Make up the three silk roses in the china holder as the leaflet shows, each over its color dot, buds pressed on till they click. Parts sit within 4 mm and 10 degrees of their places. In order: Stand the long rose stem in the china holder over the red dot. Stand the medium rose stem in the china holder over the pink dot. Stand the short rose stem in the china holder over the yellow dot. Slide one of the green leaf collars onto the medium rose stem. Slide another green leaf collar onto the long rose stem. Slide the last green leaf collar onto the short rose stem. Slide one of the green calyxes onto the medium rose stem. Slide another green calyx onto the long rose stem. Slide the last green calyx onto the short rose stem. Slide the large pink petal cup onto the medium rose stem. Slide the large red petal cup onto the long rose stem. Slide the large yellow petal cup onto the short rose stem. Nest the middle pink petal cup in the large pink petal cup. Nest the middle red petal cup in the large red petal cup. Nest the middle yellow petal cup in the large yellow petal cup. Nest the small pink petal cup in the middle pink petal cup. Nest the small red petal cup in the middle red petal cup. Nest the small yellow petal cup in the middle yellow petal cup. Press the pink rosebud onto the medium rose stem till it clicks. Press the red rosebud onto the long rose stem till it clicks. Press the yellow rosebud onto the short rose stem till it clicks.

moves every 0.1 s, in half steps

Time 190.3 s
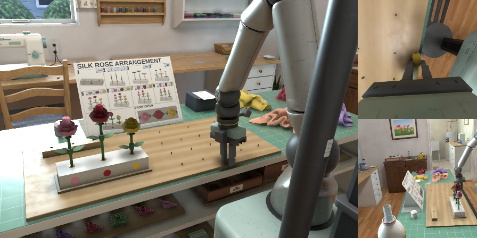C523 R543626462508599491566487426020e556492422

R494460501499500502500
R477444498491502513500
R453436493482502525500
R423430490472502538500
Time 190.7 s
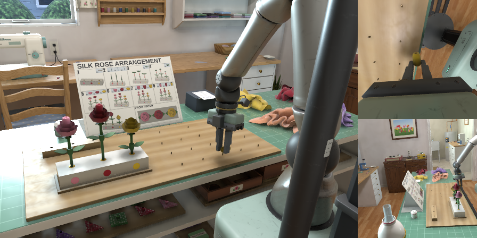C523 R537615462499599484567489426020e565489418

R400428486466504546500
R385432485463504550500
R383434486461506551500
R384434488461506551500
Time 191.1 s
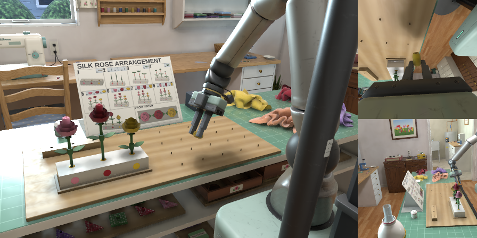C523 R511598458461581457567494426020e563490421

R384432488461506551500
R384432488462508553500
R386432489461510551500
R391432492461510551500e447526536
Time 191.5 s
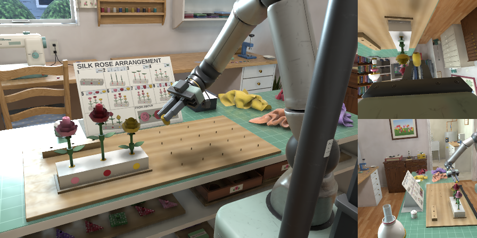C523 R486583455433546441565497424020e555494428

R393436494463508550500
R404452495466508546500
R421468497469508541500
R448494497477508531500
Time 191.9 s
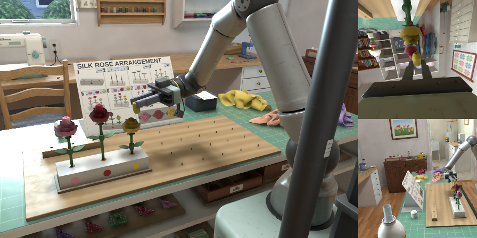C523 R467573454422508438562499421020e543500436

R471516499486506520500
R488516501492502510500
hold
R500500498500500500500
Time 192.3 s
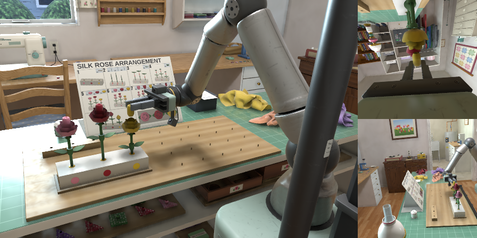C523 R464575454420500440560500420020e538505441

hold
R500504500
R502512500
R501520498
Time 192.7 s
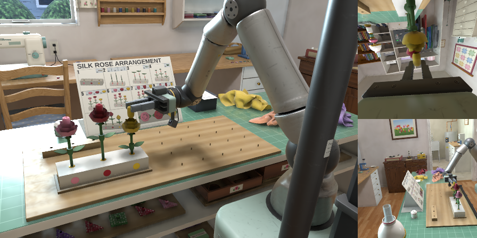C523 R464577454420500440560500420020e538505441

R500522498
R500522500
R500520500
R500516500
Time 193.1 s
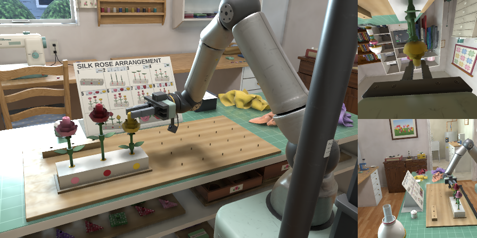C523 R464582454420500440560500420020e536507443

R500508500
hold
hold
R500506500
R500512502
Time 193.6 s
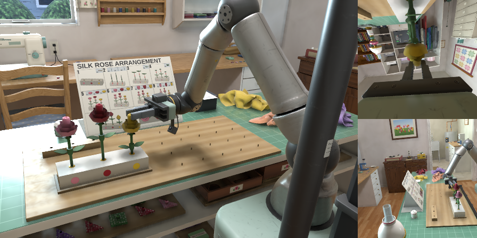C523 R464583454420500440560500420020e535508444

R500514502
R500512500
R500516500
R500520500
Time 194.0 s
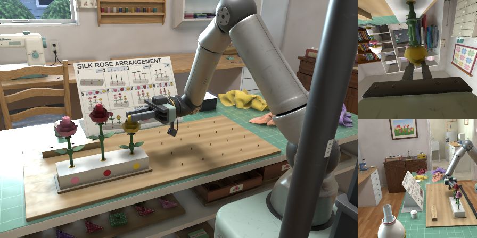C523 R464584454420498440560500420020e534509445

R500520500
hold
hold
R498504500
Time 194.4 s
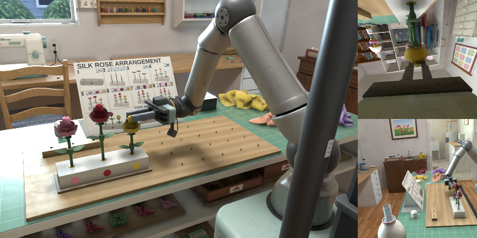C523 R465584454420497440560500420020e534510446

R498490500
R500488500
hold
hold
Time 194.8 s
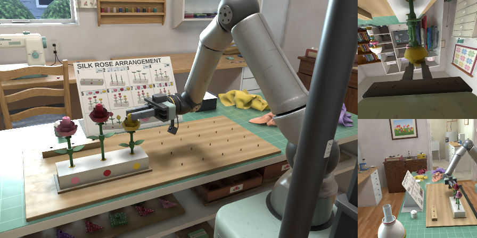C523 R464583454420500440560500420020e535508444

hold
hold
R500506500
R500510500e489506499
hold
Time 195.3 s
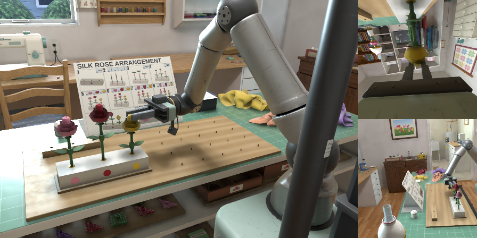C523 R464584454420500440560500420020e534509444

R500502500500500500512
hold
hold
hold
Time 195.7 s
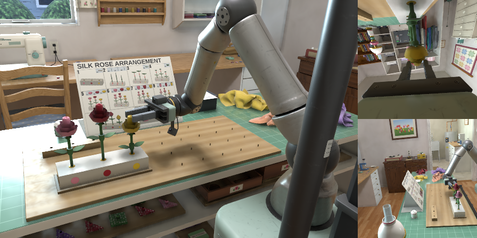C523 R464584454420500440560500420032e534509444

R502498500
R507480504
R515458511
R528446520
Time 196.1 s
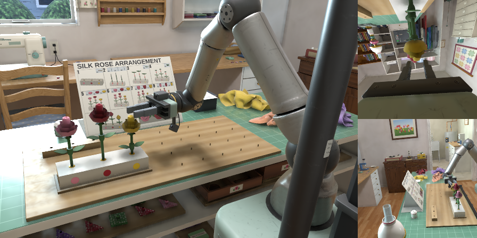C523 R466579455420500440560500420032e537506443

R540444529
R546444534
R543446533
R533456527
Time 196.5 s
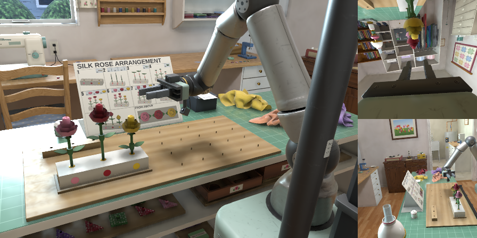C523 R475567462420500440560500420032e546501440

R523470519
R513486509
hold
hold
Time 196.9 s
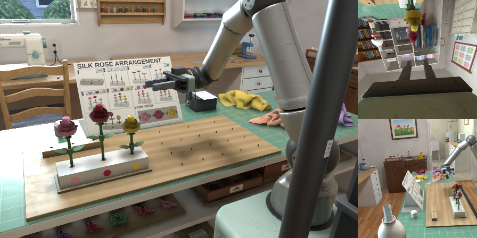C523 R478563464420500440560500420032e548500439

hold
hold
hold
hold
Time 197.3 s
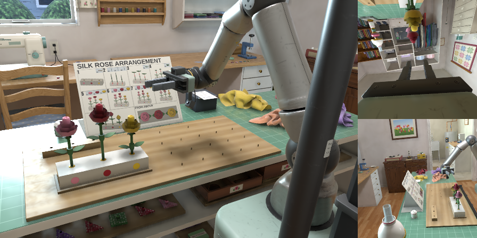C523 R478563464420500440560500420032e548500440

hold
hold
hold
hold
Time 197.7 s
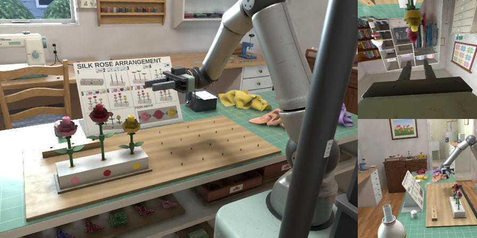C523 R478563464420500440560500420032e548500440

done
